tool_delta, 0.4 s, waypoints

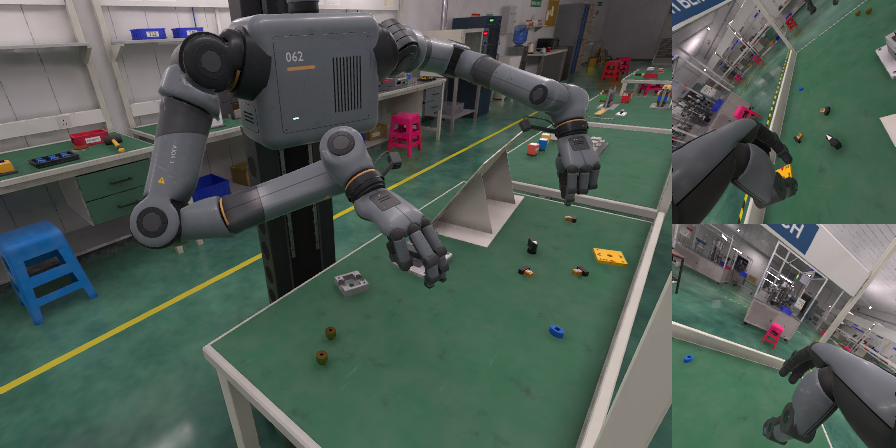R 112 325 472, 27 95 -18, 40 -28 -87, 61, tips 17 8 124, 27 85 125, 6 85 125, -13 40 67. L 522 355 783, 13 99 -2, 12 0 99, 9, tips 17 -29 123, 25 -64 125, 6 -44 75, -13 -40 67. Base. Camera 1163, -2 46 89, 100 5 0

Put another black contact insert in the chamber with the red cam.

R500500500500500500501t500500500i500500500m500500500r500500499 L424620569503514549500t500500500i500500500m500500500r500500499 B500500500
